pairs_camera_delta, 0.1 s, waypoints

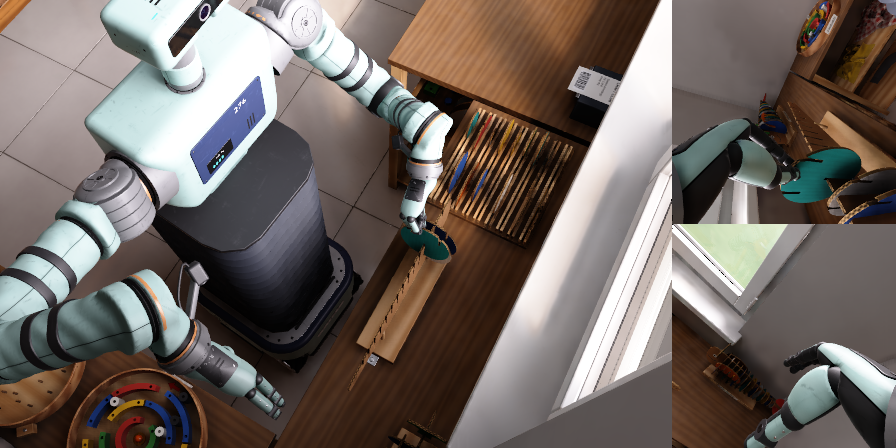R -115 205 808, 7 41 91, 81 51 -28, 81, tips 13 -10 103, 18 89 104, 3 90 105. L 164 5 1213, 33 58 75, 47 -79 40, 0, tips 13 -34 105, 14 -47 106, 5 -37 59. Base. Camera 2091, -7 -40 -91

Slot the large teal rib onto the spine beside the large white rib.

R: position x=+0 y=+0 z=+0 rotation rx=+0.1 ry=-0.1 rz=+0.0 | L: position x=+0 y=+5 z=+9 thumb thumb_x=+1 thumb_y=-4 thumb_z=-1 index index_x=+0 index_y=+4 index_z=-2 middle middle_x=+0 middle_y=+0 middle_z=+0 | base forward=+1 left=-1 turn_left=+0.0
